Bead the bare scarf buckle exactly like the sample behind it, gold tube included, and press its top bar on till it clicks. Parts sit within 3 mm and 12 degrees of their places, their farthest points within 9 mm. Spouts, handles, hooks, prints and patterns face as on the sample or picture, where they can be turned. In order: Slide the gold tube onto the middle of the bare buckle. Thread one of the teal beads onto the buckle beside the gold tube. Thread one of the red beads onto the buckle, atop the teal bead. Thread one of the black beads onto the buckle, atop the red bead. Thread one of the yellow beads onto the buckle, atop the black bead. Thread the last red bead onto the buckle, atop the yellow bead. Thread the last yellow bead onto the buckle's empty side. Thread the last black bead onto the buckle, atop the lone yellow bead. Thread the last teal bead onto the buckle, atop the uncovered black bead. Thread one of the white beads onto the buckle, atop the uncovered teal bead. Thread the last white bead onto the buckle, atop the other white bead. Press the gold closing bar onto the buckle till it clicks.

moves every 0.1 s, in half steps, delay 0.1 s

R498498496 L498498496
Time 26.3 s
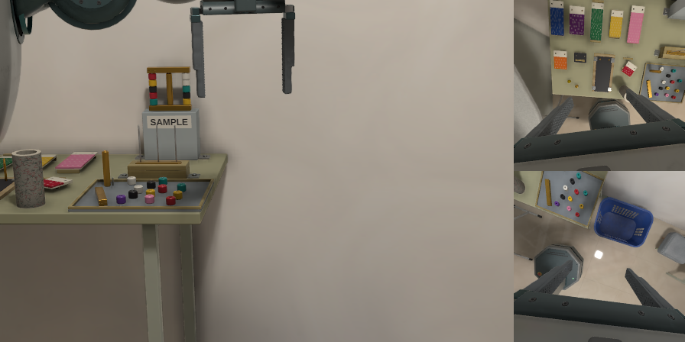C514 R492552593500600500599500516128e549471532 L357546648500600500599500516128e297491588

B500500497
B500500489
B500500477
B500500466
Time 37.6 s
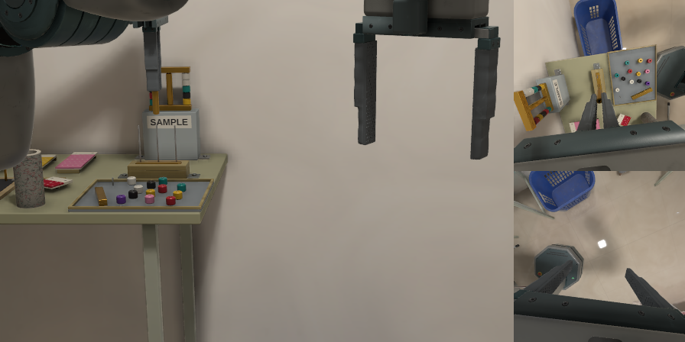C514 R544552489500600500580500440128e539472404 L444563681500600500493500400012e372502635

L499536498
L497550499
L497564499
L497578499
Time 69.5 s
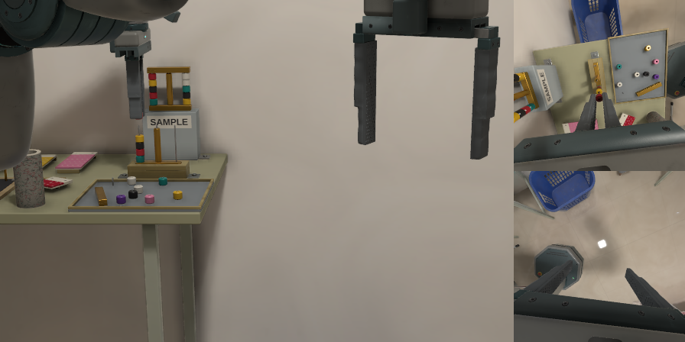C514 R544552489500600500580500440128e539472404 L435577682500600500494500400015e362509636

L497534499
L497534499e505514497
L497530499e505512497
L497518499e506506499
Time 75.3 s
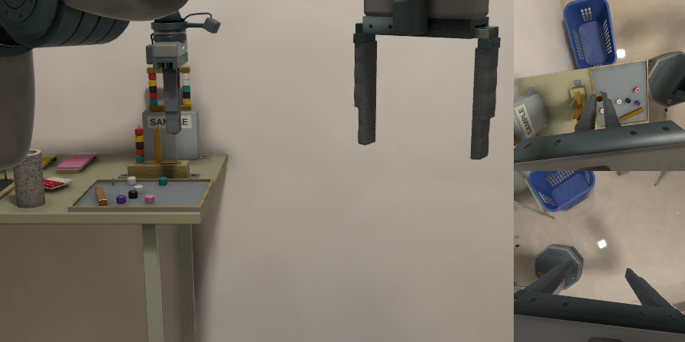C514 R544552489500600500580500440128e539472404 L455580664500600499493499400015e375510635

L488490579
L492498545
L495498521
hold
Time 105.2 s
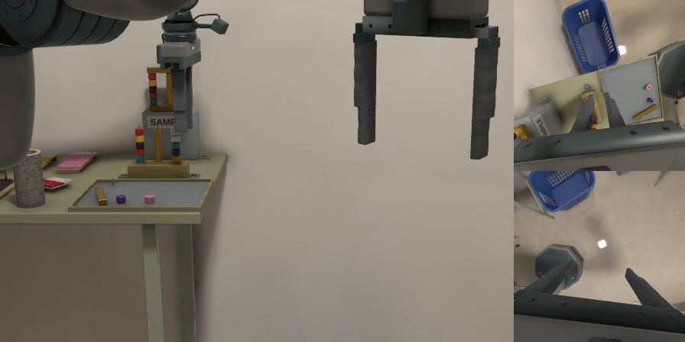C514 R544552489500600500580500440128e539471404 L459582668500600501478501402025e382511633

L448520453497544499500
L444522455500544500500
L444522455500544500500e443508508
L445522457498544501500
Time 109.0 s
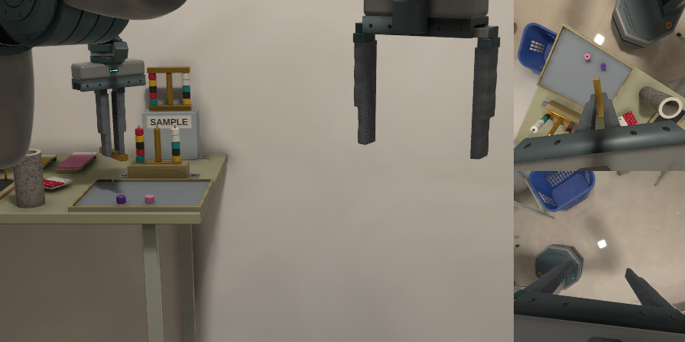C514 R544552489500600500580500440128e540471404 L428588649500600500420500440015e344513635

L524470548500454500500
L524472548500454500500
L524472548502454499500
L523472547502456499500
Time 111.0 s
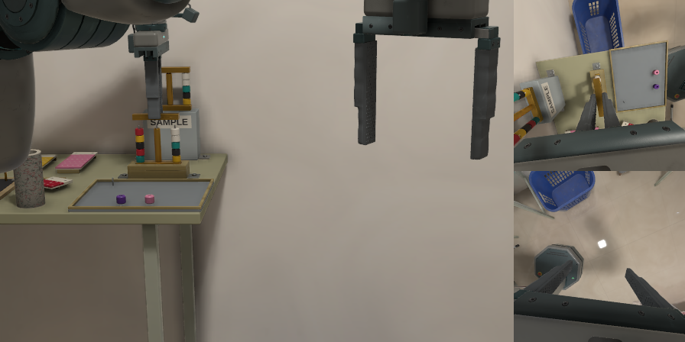C514 R544552489500600500580500440128e539472404 L444578681500600500493500400015e372509635

L497518499
L497516499
L497516499
L497516499
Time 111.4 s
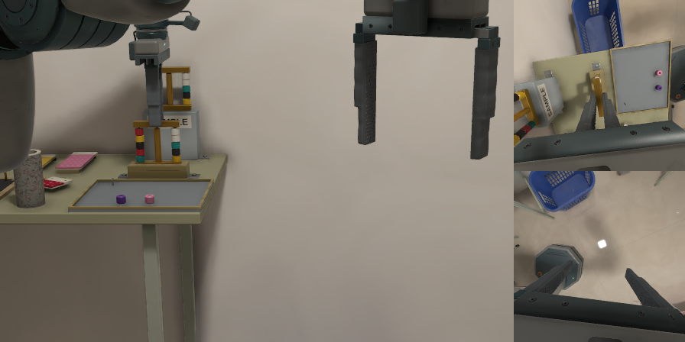C514 R544552489500600500580500440128e539472404 L444581681500600500493500400015e372511635

L497522499
L497526499
L497528499
hold
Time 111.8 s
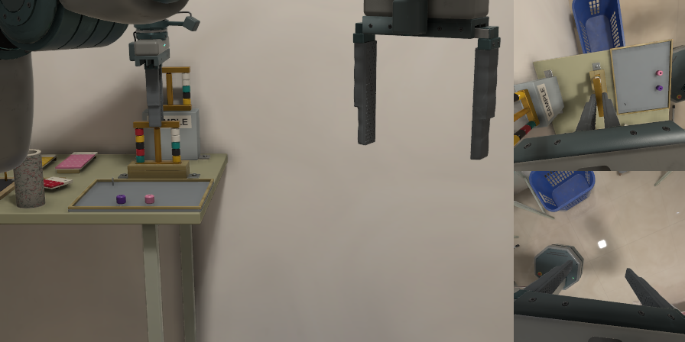C514 R544552488500600500580500440128e539472405 L444581681500600500493500400015e373511635

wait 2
L497534499
L497538499
L497544499
L496550500
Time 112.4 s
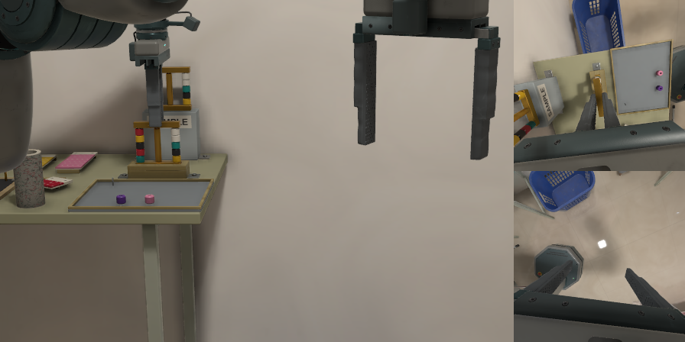C514 R544552488500600500580500440128e539471405 L445581681500600501493501400015e373511635

L495554498
L497556499
L497558499
hold
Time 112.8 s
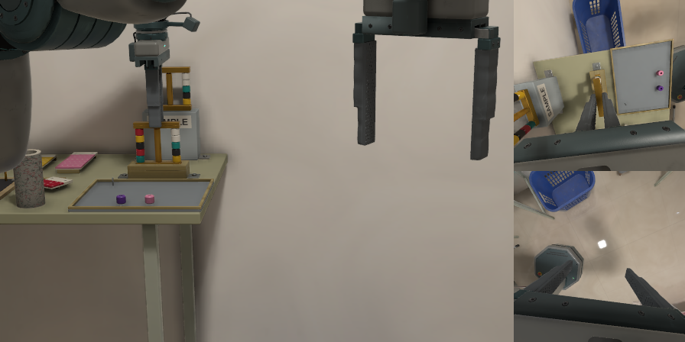C514 R543552488500600500580500440128e540471405 L444581681500600501493501400015e374512635

hold
L497530499e496506500
L497506499498500501515
L497500499
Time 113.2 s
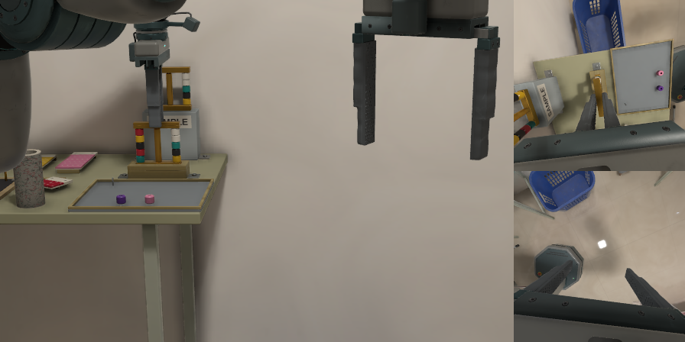C514 R543552488500600500580500440128e540471405 L444581681500600501493501400015e374511635

hold
hold
L494484494
L495472496
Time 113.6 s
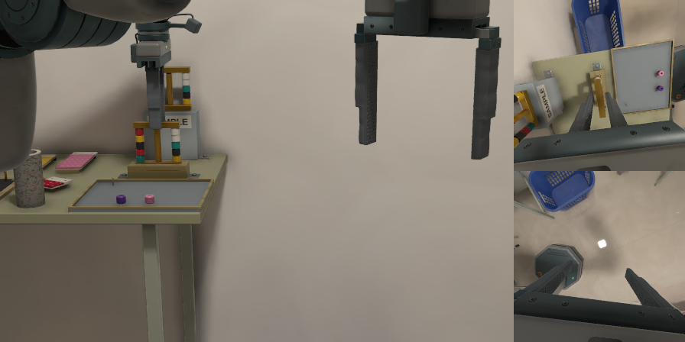C514 R544552489500600500580500440128e539472404 L445582681499600500493500400030e373511635

L496454497499500498505
L498422488
L496398471500500500517
L495392439e470446503
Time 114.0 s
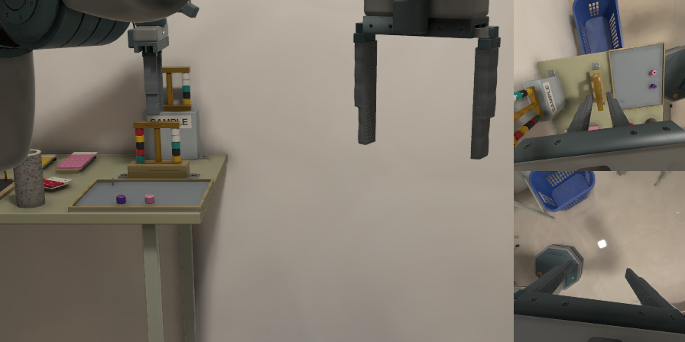C514 R544552489500600500580500440128e539472404 L444572680500600500493500400049e371507635

L489406417500500500508
L489430417
L490452435
L495474462
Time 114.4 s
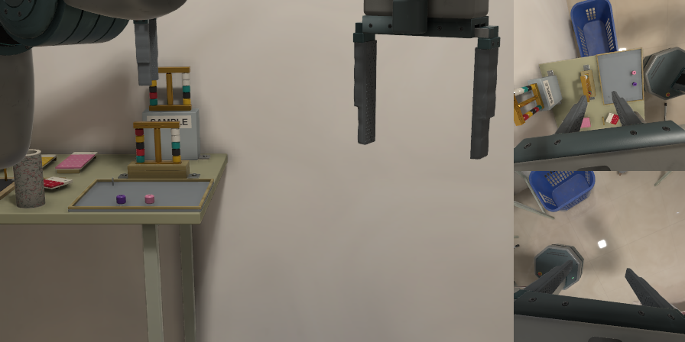C514 R544552488500600500580500440128e540471404 L443556667500600501493501400060e364499636

hold
hold
hold
hold
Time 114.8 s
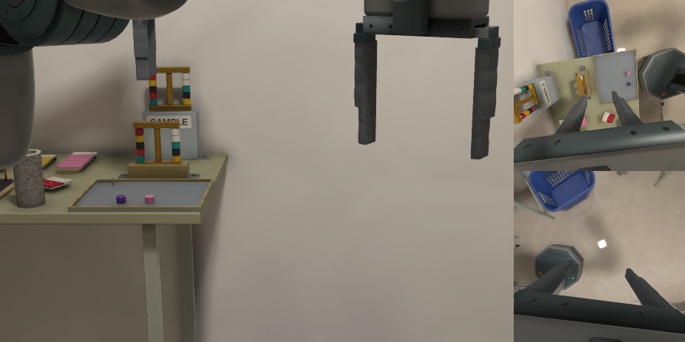C514 R544552489500600500580500440128e540471404 L443554664500600500493500400060e363497636

hold
hold
hold
hold
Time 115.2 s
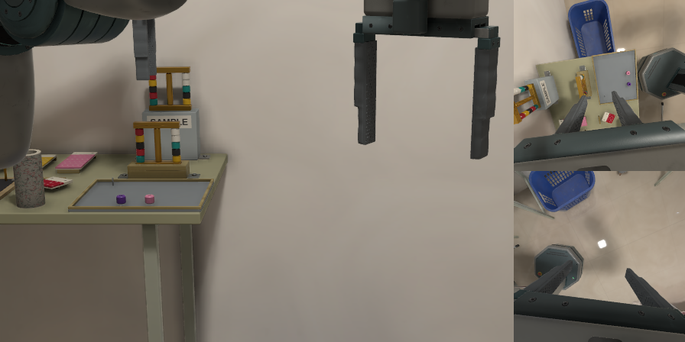C514 R544552489500600500580500440128e540471404 L443554664500600500493500400060e363497636

hold
hold
hold
hold
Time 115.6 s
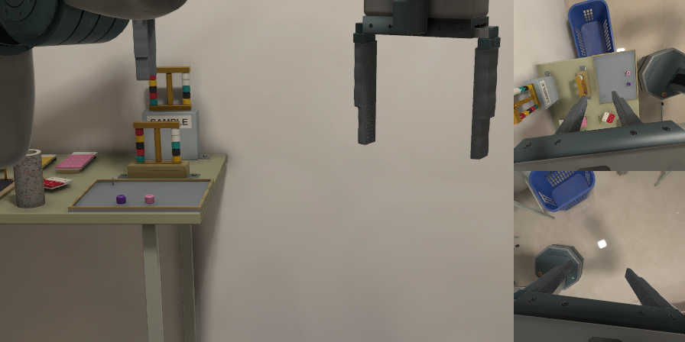C514 R544552489500600500580500440128e540471404 L443554664500600500493500400060e363497636

done
